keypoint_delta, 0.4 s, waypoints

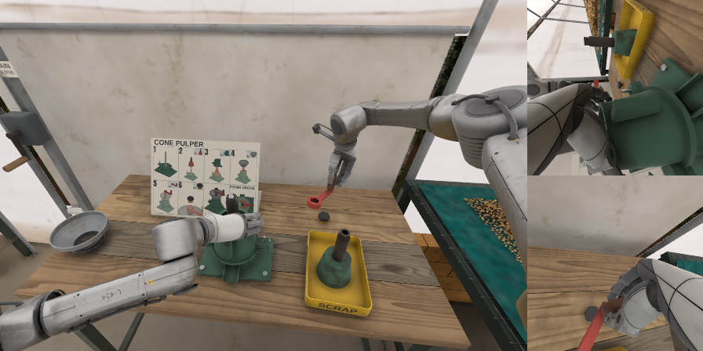R 240 496 657, -24 93 -27, 61 36 71, 19, tips 16 33 134, 25 68 136, 6 68 135, -11 63 132. L -89 528 477, -8 63 77, -99 2 -11, 104, tips 7 22 127, 25 -127 126, 7 -127 126, -11 -124 124. Base. Head -9 36. Camera 1537, 0 59 81, 100 0 0

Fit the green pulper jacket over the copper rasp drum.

R500499500510504510491494488t497515495i499490497m500495498r500500500 L507441437503501497494497501t500501500i500501502m500503503r500500500 B500500500
